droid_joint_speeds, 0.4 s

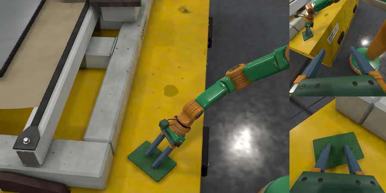R joints 23 43 -20 73 -148 45 19, 510 -361 20, 67 -14 -73, -18 -98 2, 42. L joints 36 49 -27 108 112 -88 112, 301 68 186, -19 -79 -58, -94 31 -12, 80. Torso joints 615. Camera 896 244 1048, -38 -60 -71, -80 59 -7

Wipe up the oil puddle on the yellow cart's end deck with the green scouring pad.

[-0.11, 0.09, 0.04, 0.08, 0.06, -0.03, 0.00, 0.48, 0.00, 0.00, 0.00, 0.00, 0.00, 0.00, 0.00, 0.00, 0.000]
